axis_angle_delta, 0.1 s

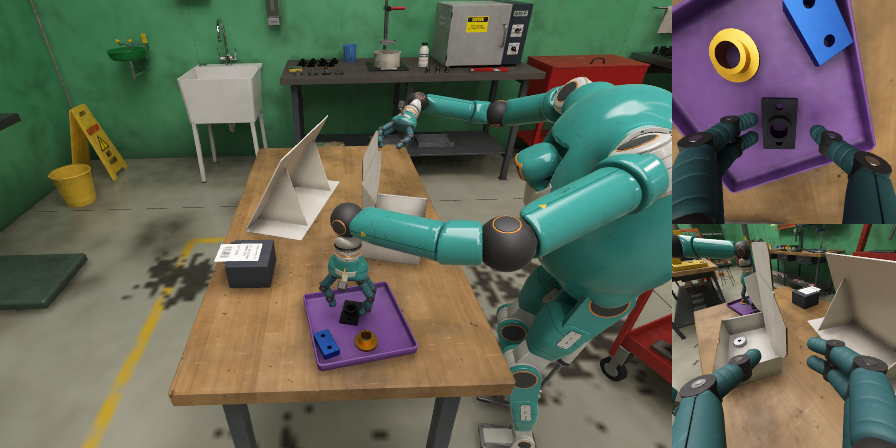R 550 -244 1012, 29 89 -36, 95 -31 0, 50, tips 0 -34 145, 12 33 146, -12 33 147. L 561 357 839, 0 0 -100, 100 0 0, 57, tips 0 38 146, 12 -37 147, -12 -36 147. Base. Camera 415 1014 1495, 21 -81 -54, -97 -24 -2

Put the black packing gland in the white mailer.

right position: 0.0 0.0 0.0; thumb: 0.0 0.0 0.0; index: 0.0 0.0 0.0; middle: 0.0 0.0 0.0
left position: 0.0 0.0 -0.9; rotation: 0.33 -0.94 0.05 0.1; gripper: 5.8; thumb: 0.0 0.0 0.0; index: 0.0 0.0 0.0; middle: 0.0 0.0 0.0
base: 0.0 0.0 0.0
